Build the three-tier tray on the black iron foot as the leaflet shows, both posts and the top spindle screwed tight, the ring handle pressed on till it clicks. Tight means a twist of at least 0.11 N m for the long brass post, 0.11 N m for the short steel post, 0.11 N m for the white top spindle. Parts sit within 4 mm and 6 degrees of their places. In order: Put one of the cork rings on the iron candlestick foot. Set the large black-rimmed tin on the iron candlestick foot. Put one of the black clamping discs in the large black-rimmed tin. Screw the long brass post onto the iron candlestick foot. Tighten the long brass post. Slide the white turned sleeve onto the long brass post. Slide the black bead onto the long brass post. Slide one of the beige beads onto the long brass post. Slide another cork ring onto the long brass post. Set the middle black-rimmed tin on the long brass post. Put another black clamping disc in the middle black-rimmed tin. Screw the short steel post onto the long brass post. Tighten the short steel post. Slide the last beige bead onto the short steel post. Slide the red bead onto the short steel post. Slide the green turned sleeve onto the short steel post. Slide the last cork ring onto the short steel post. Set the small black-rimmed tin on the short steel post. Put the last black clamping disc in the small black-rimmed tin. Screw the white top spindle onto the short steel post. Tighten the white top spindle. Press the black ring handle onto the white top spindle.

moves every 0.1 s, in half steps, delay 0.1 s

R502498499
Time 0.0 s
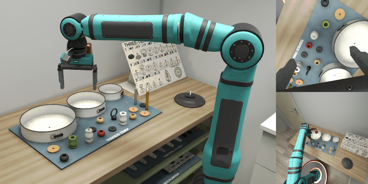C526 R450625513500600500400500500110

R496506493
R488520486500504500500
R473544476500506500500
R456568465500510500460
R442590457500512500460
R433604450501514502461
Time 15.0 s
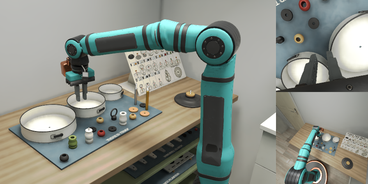C526 R444653542501600500421501439020

R361524419501482502500
R361524419500482500500
R363524418500484500500
R363524418498484501500
R366526419498484501500
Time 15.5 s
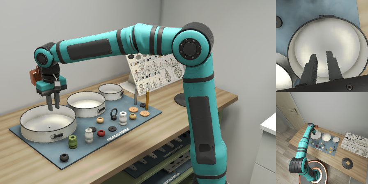C526 R418657527501600501428501430020

R377526426499486503500
R391528435499486503500
R417526450
R442524466498492501500
R468516479
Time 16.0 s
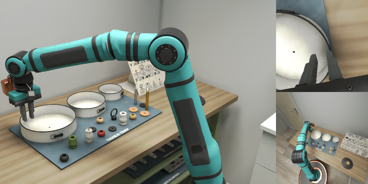C526 R397662515500600500435500424020

hold
hold
R499498498
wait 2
R502512499
R502530499
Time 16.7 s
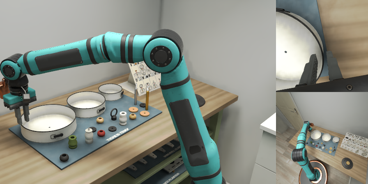C526 R393664513500600500436500423020

R502554499
R501568497
R501568497
R501558497
R502538499
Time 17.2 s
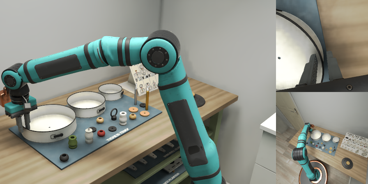C526 R393675513500600500436500423020

hold
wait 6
R504496498
hold
hold
R502496499500500500480
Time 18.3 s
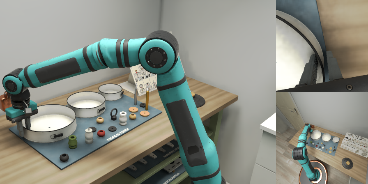C526 R394679513500600500436500423020

hold
hold
hold
R504486498
R504466498
R507436501
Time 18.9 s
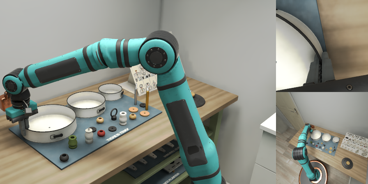C526 R394679514500600500436500423003

R511402503
R520386507504500498500
R529388511
R554406523504498498500
R584428536502496499500
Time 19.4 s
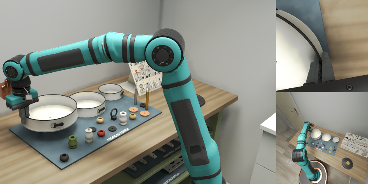C526 R396663514500600499436499423003

R611444548502494499500
R630452558502494499500
R640456562504494498500
R645456564504494498500
R645456564504494498500
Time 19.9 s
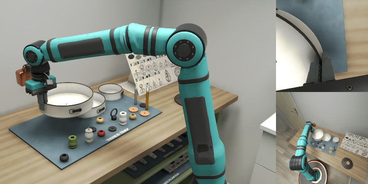C526 R415652523499600499438499421003

R646456566504494498500
R646458566503494496500
R648458565503494496500
R648458565503494496500
R648456565504494498500
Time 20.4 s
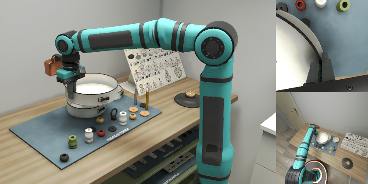C526 R441645535499600499442499419003

R646458566504494498500
R646460566504494498500
R646466566504494498500
R649476566503494496500
R651484567503494496500
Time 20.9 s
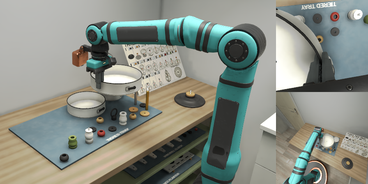C526 R469638548499600499445499417003

R651490567503494496500
R651494567504494498500
R651496567504494498500
R651496567504494498500
R651496567503494496500
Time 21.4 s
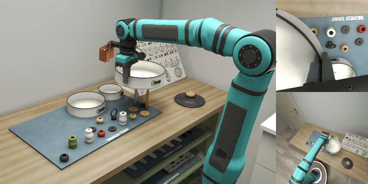C526 R496637560499600499448498414003

R651496567503494496500
R652496569503494496500
R647504567503494496500
R641516564503494496500
R633536559503494496500
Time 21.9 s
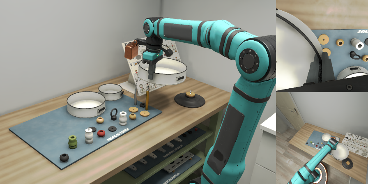C526 R524637573499600499452498412003

R630556558503494496500
R628572557504494495500
R628580557505494497500
R621580554
R609574549504496498500
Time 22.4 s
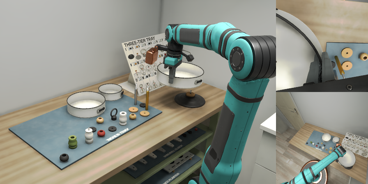C526 R548647584499600499456499410003

R591564541
R568550531503498496500
R543534520503498496500
R524518510
hold
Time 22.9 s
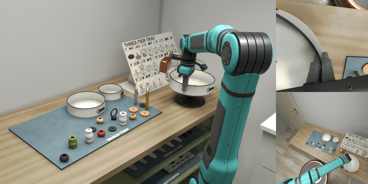C526 R565659591499600499457499410003

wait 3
R500496500
hold
R498496501
hold
R500496500504500498500
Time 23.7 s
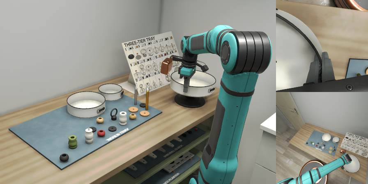C526 R566661592500600499458499409003

R500496500
hold
hold
R500504500
R498510501
R498516501
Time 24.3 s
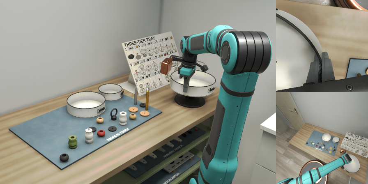C526 R566661592500600500458500409003

R498516501
R500512500
hold
hold
hold
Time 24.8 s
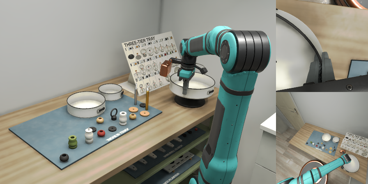C526 R566664592500600500458500409003

hold
R500502500
R500508500
R500516500
R502522499
R502524499
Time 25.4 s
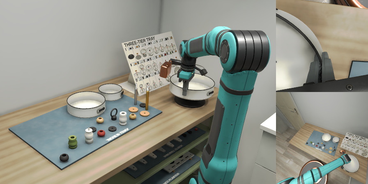C526 R566666592500600500458500409003

R502522499
hold
hold
hold
hold
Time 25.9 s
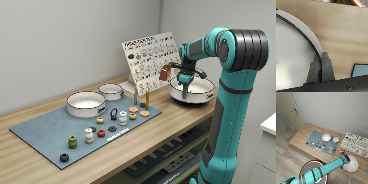C526 R566670592500600500458500409003

R499498498500500500517
hold
hold
hold
R502496499
R502478499
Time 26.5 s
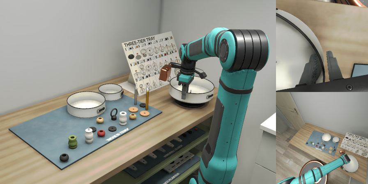C526 R566670592500600500458500409020

R501458497
R495428496
R487410489500498500500
R469412476500494500500
R446428461500490500500
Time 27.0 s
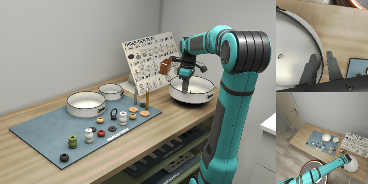C526 R565660592500600500458500409020

R416456444500486500500
R394482428500482500500
R379500418500478500500
R374508412501478502527
R371512411499476503500
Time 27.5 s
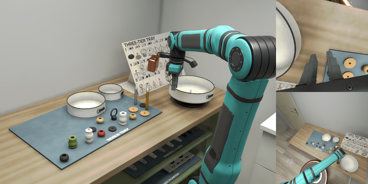C526 R548654581501600500468501405021

R370514410499478503500
R370516410499476503500
R368514411499476503500
R370514410499476503500
R368514411498478501500
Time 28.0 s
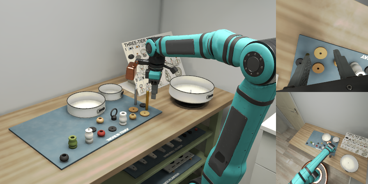C526 R524656565501600501483501402047

R368516411498478501500
R368516411498478501500
R368516411499476503500
R371516411499476503500
R382520419499478503500
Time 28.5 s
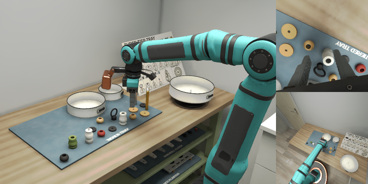C526 R499659549501600501497501400047

R399530428499482503500
R423548447499486503500
R446564461
R469566476498494501500
R483556486
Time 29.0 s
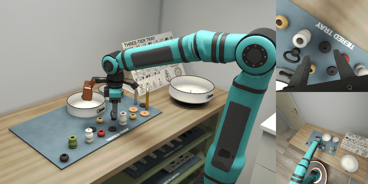C526 R482667538500600501508501400047

R491534491
R497518495
hold
hold
hold
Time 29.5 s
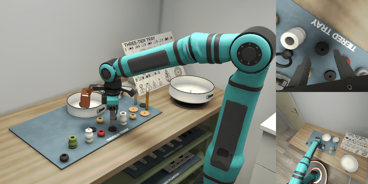C526 R480673536500600500509500400047

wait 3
R504498498
hold
hold
R504508498
R503520496
R503538496
R501548497
R502550499
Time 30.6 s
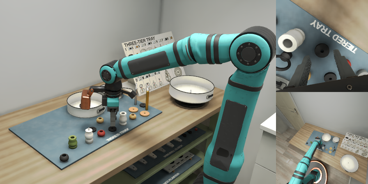C526 R481676536500600500509500400047

R504542498
R502526499
hold
hold
hold
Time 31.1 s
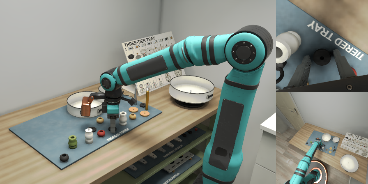C526 R481683536500600500509500400047

hold
R502500499500500500460
R502498499500500500460
R502498499500500500465
hold
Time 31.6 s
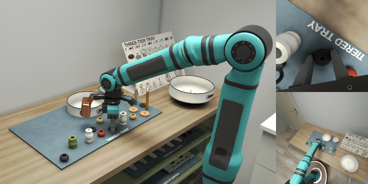C526 R481683536500600500509500400034

R501496497
R504480498
R504458500
R506422503
R510396506
R516386512
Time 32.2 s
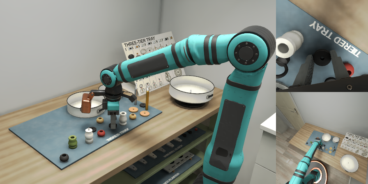C526 R481677537500600500509500400034

R527390519500498500500
R549408539
R571422559500496500500
R592432575500496500500
R603436587502494499500
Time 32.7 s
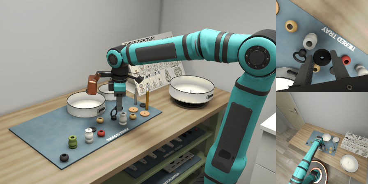C526 R489659543500600499510499401034

R608438591502494499500
R611440594502494499500
R611440594502494499500
R612442596502494499500
R615452596501494497500
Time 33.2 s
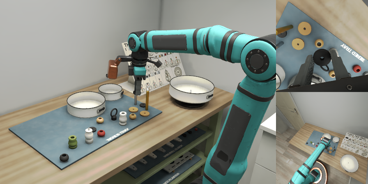C526 R508648560499600499514499401034

R616464598501494497500
R619484599501494497500
R620500601504494498500
R620516601504494498500
R618524602503494496500
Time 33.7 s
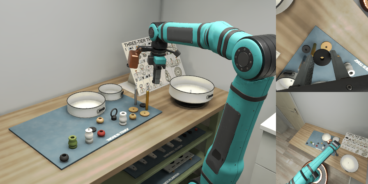C526 R530643578499600499518500402034

R618530602501494497500
R618532602501494497500
R620532601502494499500
R617534600502494499500
R614544595502494499500
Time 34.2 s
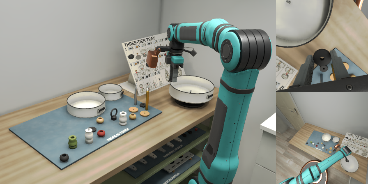C526 R552648597499600500522500402034

R607556590501494497500
R594564578501494497500
R578566567
R559556549
R543542536502498499500
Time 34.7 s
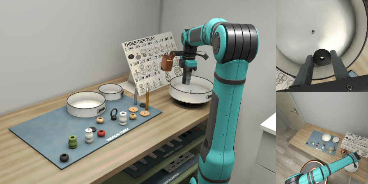C526 R570659613499600499525500403034

R525524520
hold
hold
R502500499
hold
hold
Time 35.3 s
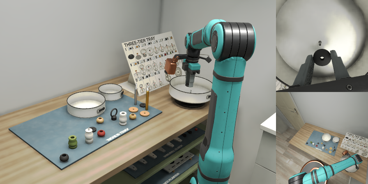C526 R574663617500600500526500403034

hold
hold
R497498499
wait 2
R513508502
R523518505
R529530507
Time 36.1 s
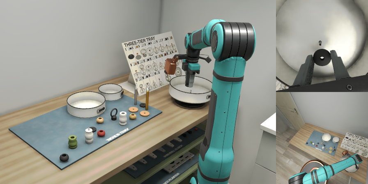C526 R574663617500600500526500403034

R523534505
R515532503
R507528501
R502530499
R501532497
